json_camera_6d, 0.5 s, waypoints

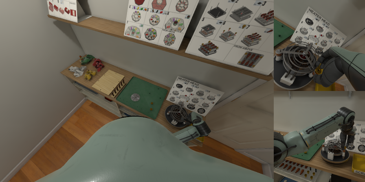R 442 256 787, 0 56 83, 64 -64 43, 31, tips 20 30 148, 31 81 150, 8 81 150, -13 49 76. Base. Camera 1807, 0 -56 -83
{"arm": {"position": [0.442, 0.256, 0.787], "rotation": [-0.769, -0.533, 0.353, 0.639, -0.637, 0.431], "gripper": 0.031, "thumb": [0.020, 0.030, 0.148], "index": [0.031, 0.081, 0.150], "middle": [0.008, 0.081, 0.150], "ring": [-0.013, 0.049, 0.076]}, "base": [0.000, 0.000, 0.000]}

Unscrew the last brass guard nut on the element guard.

{"arm": {"position": [0.442, 0.256, 0.787], "rotation": [-0.238, -0.803, 0.547, 0.971, -0.197, 0.132], "gripper": 0.030, "thumb": [0.020, 0.031, 0.148], "index": [0.031, 0.081, 0.150], "middle": [0.008, 0.081, 0.150], "ring": [-0.013, 0.049, 0.080]}, "base": [0.000, 0.000, 0.000]}
